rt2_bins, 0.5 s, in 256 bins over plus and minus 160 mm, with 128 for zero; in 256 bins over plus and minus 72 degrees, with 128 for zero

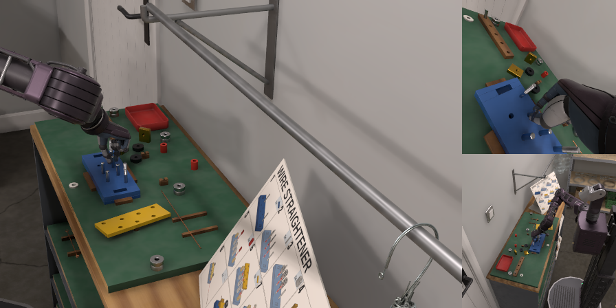R 410 -150 63, 0 0 -100, 96 27 0, 0, tips 13 30 104, 14 45 106, 5 38 53, -9 36 47, -18 35 43. Base. Camera -47 -1505 841, 44 76 -47, 87 -48 3

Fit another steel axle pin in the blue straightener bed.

0 128 128 132 128 128 128 226 126 112 131 125 145 131 128 128 129 128 128 129 128 128 129 128 128 128
